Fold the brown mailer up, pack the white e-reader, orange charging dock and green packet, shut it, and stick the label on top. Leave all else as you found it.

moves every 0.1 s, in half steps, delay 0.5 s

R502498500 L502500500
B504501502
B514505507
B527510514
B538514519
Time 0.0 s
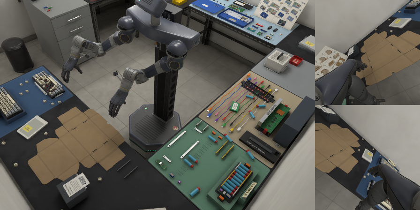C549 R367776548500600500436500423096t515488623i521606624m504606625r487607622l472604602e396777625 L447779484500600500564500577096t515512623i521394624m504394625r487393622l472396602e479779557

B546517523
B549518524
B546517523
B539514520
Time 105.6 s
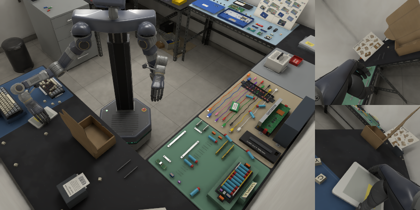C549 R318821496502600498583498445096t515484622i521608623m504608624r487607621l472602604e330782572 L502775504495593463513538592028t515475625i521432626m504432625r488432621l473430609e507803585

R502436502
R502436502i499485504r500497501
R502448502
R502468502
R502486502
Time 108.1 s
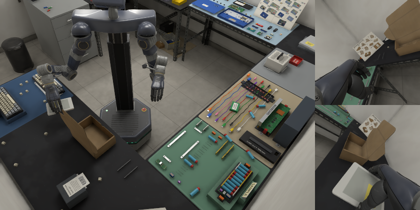C549 R359791499503600491533491406096t515485622i521608623m504608624r487608621l472602604e349797580 L502775504495593463513538592028t515475625i521432626m504432625r488432621l473430609e507803586

R569492467496534500500
R565496459496534500500t500525505
R564500455496536502500
R560500449496536502500
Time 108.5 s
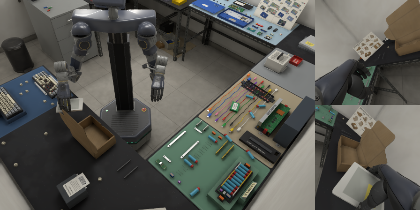C549 R376788496501599488509488401096t515485622i521608623m504608624r487608621l472602604e354799575 L502775504495593463513538592028t515475625i521432626m504432625r488432621l473430609e507803585

R556502446496534500500e527466416
R554504444496534500500e534464420
R553504444496534502500
R551506442494534502500
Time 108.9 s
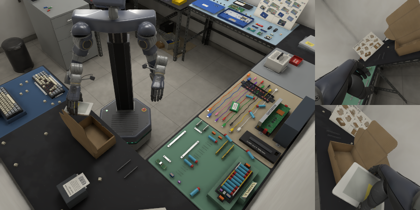C549 R389788488498599486486486402096t515485622i521608623m504608624r487608621l472602604e355795559 L502775504495593463513538592028t515475625i521432626m504432625r488432621l473430609e507803585

R549508442494534502500
R544508445496532502500
R536508451496526500500
R523504468498518500500
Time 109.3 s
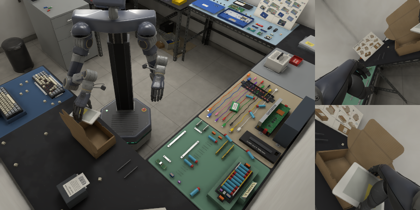C549 R402789474492599485458483411096t515485622i521608623m504608624r487608621l472602604e363787541 L502775503495593463513538592028t515475625i521432626m504432625r488432621l473430609e507803585

R509502485498510500500
R502500496
Rt501524505i500484504m501492501
hold
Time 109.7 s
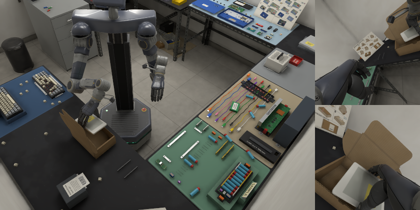C549 R412791461487598484438480424096t515485622i521608623m504608624r487608621l472602604e376780530 L502775503495593463513538592028t515475625i521432626m504432625r488432621l473430609e507803585

hold
hold
Ri499485504m500493501r500492502
R498498502
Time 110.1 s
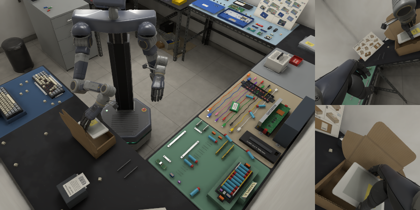C549 R413792459486598484435479427096t515485622i521607623m504608624r487608621l472602604e379779528 L502775504495593463513538592028t515475625i521432626m504432625r488432621l473430609e507803586

R496498502
hold
Rt498525505
hold
hold
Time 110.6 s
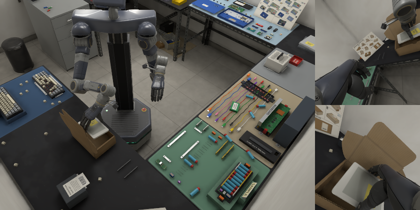C549 R413792459486598484435479427096t517485622i521607623m504607624r487607621l472602604e379779529 L502775504495593463513538592028t515475625i521432626m504432625r488432621l473430609e507803585

R491512491504500496500
R481528482508500495500t497525505i500485504
R483540487508500495500e490504505
R490544495506500494500e491508509
R496548500504500494500e497514512
R498548500505500492500e499514512
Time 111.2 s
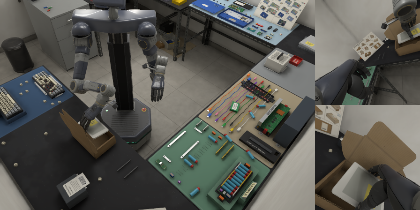C549 R412793458488598485435481427096t517484622i521607624m504607624r487606621l472602604e378779529 L502775504495593463513538592028t515475625i521432626m504432625r488432621l473430609e507803585

R498548500509502493500
R498546502509500493500
R498544502507500492500
R498538502506500494500
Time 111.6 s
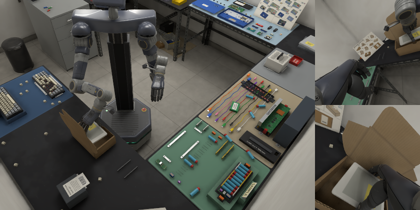C549 R410803456492599491434488426096t515484622i521607624m504607624r487606621l472602604e377781531 L502775503495593463513538592028t515475625i521432626m504432625r488432621l473430609e506803586

R500528500504500496500
R500520502502500496500t498518504i500489503m500495501r501495501
R502510504t499506502i500496501m500498500r500498501
R502502506t500499500i500501500m500501500r500501500
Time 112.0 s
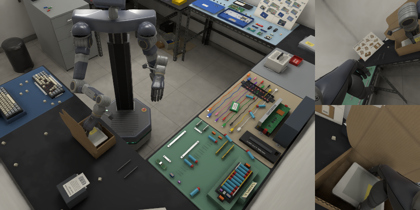C549 R410814456497600497433496426096t515484622i521607624m504607624r487606621l472602604e377784533 L502775503495593463513538592028t515475625i521432626m504432625r488432621l473430609e506803586

R502500506t500499499i500502499m500503499r500502500l500502499
Rt500496498i500503498m500504498r500504499l500503498
Rt500495497i500506496m500505497r500504498l500504497
Rt500493495i500507494m500504497r500507495l500509494
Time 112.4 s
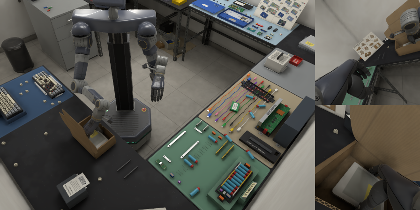C549 R410819456500600500433500426096t515484622i521607624m504607624r487606621l472602604e377785535 L502775504495593463513538592028t515475625i521432626m504432625r488432621l473430609e506803586

Ri500508493m500506497r500505496l499510493
Rt500490494i500503497m500507498
Rt501488492i500501500m500508497l499503498
R500496502t500490494m500505499r501498502l499499501 L502502506502498500500t500504500i500497500m500496500r500496500l499496500
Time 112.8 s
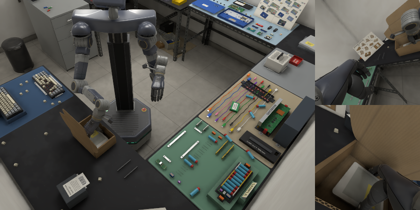C549 R411819456500600499433499426096t515482621i521609623m504610623r487610620l473603603e377785535 L502775504495593463513538592028t515475625i521432626m504432625r488432621l473430609e506803586

R500492502498500502500t500495498i500496503m500503500 L516524527510490499500t500512500i500488500m500487500r500487500l500488500
R498486500496500504500t500500501i500495503m500502501r500496503l500497502 L530546548520484498500t500520500i500480500m500481501r500482501l500480500
R498476500496500504500t501502502m500502501 L538554559524480498500t500519500i500481500m500481500r500484501l500481499
R500466502496500504500t501503502i500496502m500500501r500495502l500496503 L539556561524478500500r500488500
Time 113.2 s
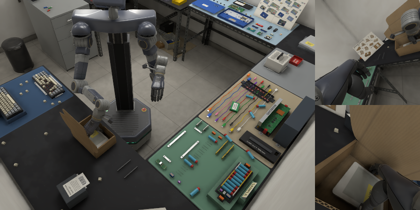C549 R411820457500600500433500426096t515482619i521616618m504610622r487615616l472611597e377785535 L502775504495593463513538592028t515475625i521432626m504432625r488432621l473430609e506803586

R500454504491500507500t500508502i500491504m500494502 L538558559526480500500
R502440504487500511500t500512503i500487505m500490503r500495502l500496503e497486486 L538558557526480500500
R504428506489500511500t500517503i500485505m500490502e500480480 L540558557526478502500
R501422512489498509500t500498501i500502500m500500501e499480482 L536554555524480504500
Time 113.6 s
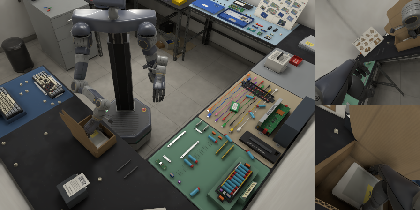C549 R410818456498600498433497426096t515481619i521612621m504610623r487612619l472609599e377784534 L507782511498596472506528596058t515489625i521416626m504417626r487417622l473413609e499805591

R481428535492492505500t500494500e478498500 L521532534516488501500
R457442557496486504500t500493499i500506499m500503500e454516523 L507510513
R442460570498482504500t500498499i500504499m500502499e445528540
R438472573498482504500t500501500e444534554
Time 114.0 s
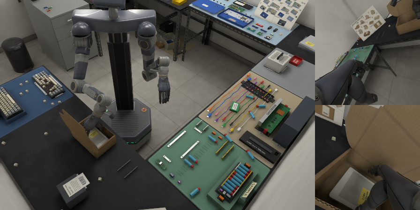C549 R411804457491599490434486426091t515494623i521598626m504602626r487606621l472604602e377782531 L517797526501600493487507599074t515498625i521409626m504409625r487408622l473408608e488806596

R438482577498482502500t499500500e447538564
R438488579498482502500t500500501e452540577
R438492577498484504500e459540587
R442494572498484504500e473536590
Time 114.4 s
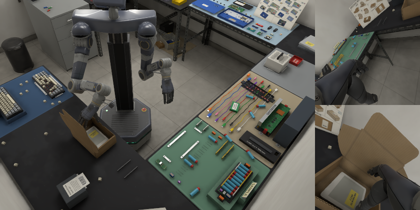C549 R403791467488598484442480421096t515489623i521603625m504604626r487606622l472604602e369784536 L520801530500600500482500598074t515498625i521409626m504409625r487408622l473408608e485806597

R464496545498490502500e487524559
R489498515
hold
R500500500
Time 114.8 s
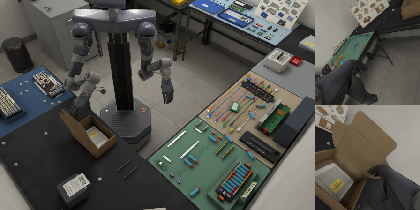C549 R390788484489597480453477415096t515488623i521605624m504606625r487606622l472604602e358793553 L520801530500600500482500598074t515498625i521409626m504409625r487408622l473408608e485806597

hold
hold
hold
hold
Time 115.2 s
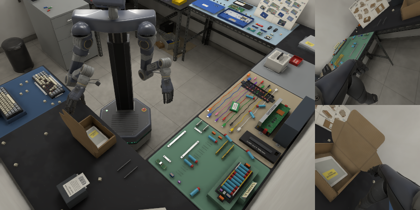C549 R385787489489597478457475413096t515489623i521605624m504606625r487606622l472604602e357796560 L520801530500600500482500598074t515498625i521409626m504409625r487408622l473408608e485806597

L498500502
hold
hold
hold
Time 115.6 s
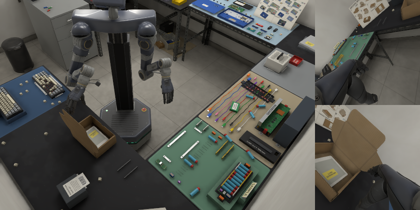C549 R385787489489597478457476413096t515489623i521605624m504606625r487606622l472604602e357796560 L520801530500600500482500598074t515498625i521409626m504409625r487408622l473408608e485806597

R500494502 L500494502e502496500
R500482502e500482498 L500482502e502482500
R500466502e500466498 L502466502e502468498
R500452502e498456494 L502454502e508460497
R500448502e499454490 L500448502e512458495
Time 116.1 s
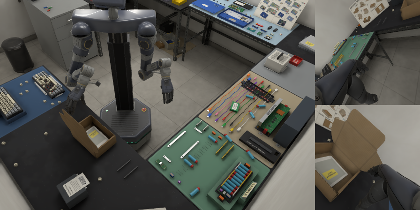C549 R385787489489597478457476413096t515489623i521605624m504606625r487606622l472604602e357796560 L520801530500600500482500598074t515498625i521409626m504409625r487408622l473408608e485806597

R502454502e500456494 L500454502e508460499
R502464502e502462504 L500464502e496460502
R500478502e503470514 L500478502e482464505
hold
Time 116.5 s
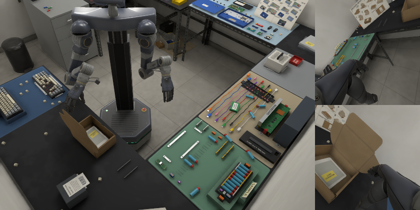C549 R385779489489597478457475413096t515489623i521605624m504606625r487606622l472604602e356790559 L520793530500600500482500598074t515498625i521409626m504409625r487408622l473408608e486800596

L500498502
hold
hold
hold
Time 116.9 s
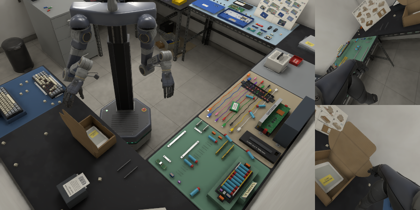C549 R385772489489597478457476413096t515489623i521605624m504606625r487606622l472604602e357781560 L520786530500600500482500598074t515498625i521409626m504409625r487408622l473408608e486791596

hold
hold
Rt500499500
Ri500501500r500501500
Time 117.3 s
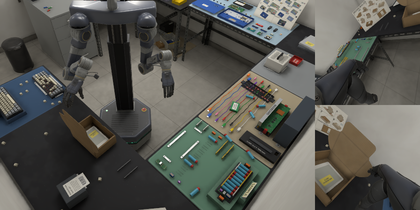C549 R385773489489597478457476413096t515489623i521605624m504606625r487606622l472604602e357781560 L520786530500600500482500598074t515498625i521409626m504409625r487408622l473408608e485791597

Rm500501500
hold
R500498502
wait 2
B502501502
B509504509
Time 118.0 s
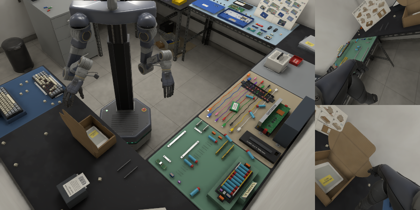C549 R385772489489597478457476413096t515488623i521605625m504606625r487607622l472604602e357781560 L520786530500600500482500598074t515498625i521409626m504409625r487408622l473408608e485791597

B519509521
B530515532
B539520541
B547524549
B551527555
B554529558
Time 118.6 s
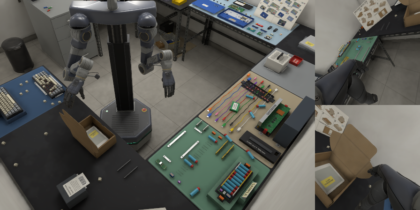C549 R392772483490597477461475411096t515488623i521605625m504606625r487607622l472604602e360781554 L525786530501600500478500597074t515498625i521409626m504409625r487408622l473408608e488791594

R502498504500500500500 B555530560
B554530559
B551528556
B547525551
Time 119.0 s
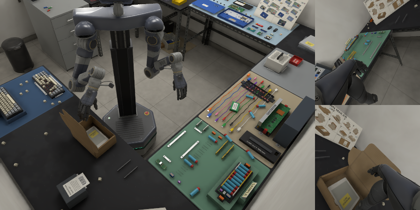C549 R421773460493597477473476407096t515488623i521605625m504606625r487607622l472604602e381781525 L547786524500600500465500594074t515498625i521409626m504409625r487408622l473408608e502791584

B540521543
B532516534
B522511524
B512505513
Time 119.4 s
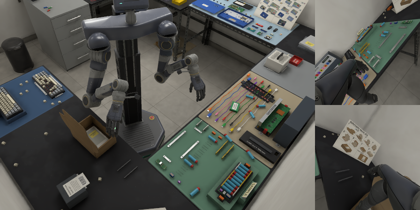C549 R464773438497597476490476403096t515488623i521605625m504607625r487607622l472604602e413781495 L576786523500600500449500586074t515498625i521409626m504409625r487408622l473408608e520791574

B505501506
B509499508
B519499518
B530500528
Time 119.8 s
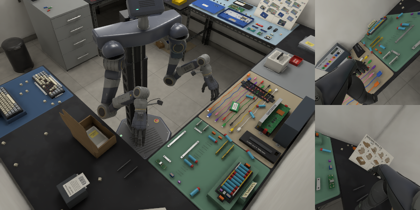C549 R492773428500597476501476403096t515488623i521605625m504607625r487607622l472604602e434781479 L594787525500600500439500580074t515498625i521409626m504409625r487408622l473408608e532791569

B539500536
B546500543
B552501549
R498498502 B555501553
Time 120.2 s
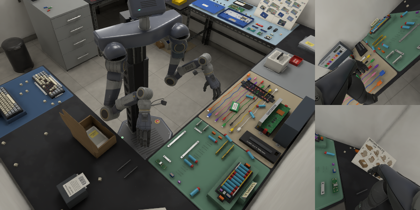C549 R500772425502597475505475403096t515488623i521605625m504607625r487607622l472604602e439781473 L597786526501600500436500577074t515498625i521409626m504409625r487408622l473408608e535791567

L500500504 B557501555
B557501555
B556501554
B553501551
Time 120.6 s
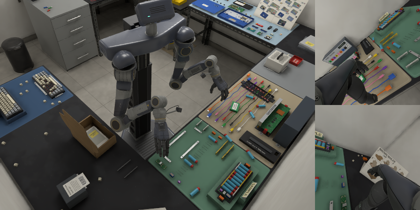C549 R530773410505597476518476405096t515488623i521605625m504607625r487607622l472604602e461781452 L613786524500600500426500567074t515498625i521409626m504409625r487408622l473408608e544791557

B547500545
B540500538
B532500531
B523500523
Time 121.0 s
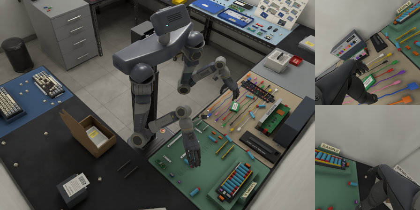C549 R564773400508597477532476408096t515488623i521605625m504607625r487607622l472604602e493781429 L628786525500600500417500556074t515498625i521409626m504409625r487408622l473408608e557791547

B513500513
hold
hold
hold
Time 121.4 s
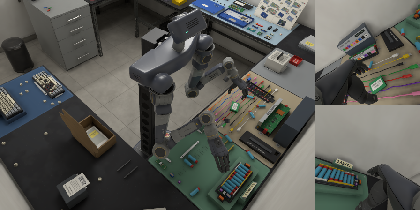C549 R595773395511597478544476414096t515488623i521605625m504607625r487607622l472604602e519781416 L642786528500600500410500544074t515498625i521409626m504409625r487408622l473408608e567791540

hold
hold
hold
hold
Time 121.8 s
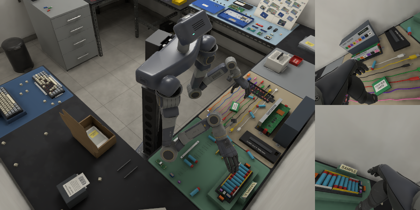C549 R598772396511597478545476414096t515488623i521605625m504607625r487607622l472604602e523781414 L643786529500600500410500543074t515498625i521409626m504409625r487408622l473408608e569791539

hold
hold
hold
hold
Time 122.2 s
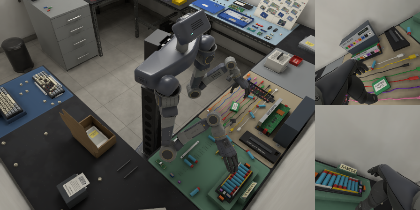C549 R598773395511597479545476414096t515488623i521605625m504607625r487607622l472604602e523781414 L643786529500600500410500543074t515498625i521409626m504409625r487408622l473408608e569791540

hold
hold
hold
hold
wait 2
